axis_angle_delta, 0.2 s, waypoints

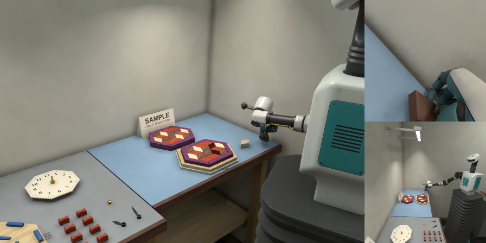R 333 -670 42, 0 0 -100, -10 -99 0, 19, tips 17 23 106, 18 69 107, 7 44 70, -10 40 62, -21 39 56. Base. Camera -6 782 730, 44 -80 -39, -87 -49 2

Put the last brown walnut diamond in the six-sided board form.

position: 0.6 0.7 2.1; rotation: 0.01 0.00 1.00 4.5; gripper: 0.4; thumb: 0.0 0.5 -0.1; index: 0.0 -0.7 -0.2; middle: 0.0 0.0 -0.3; ring: 0.0 0.0 -0.3; little: 0.1 0.0 -0.1
base: 0.0 0.0 0.0
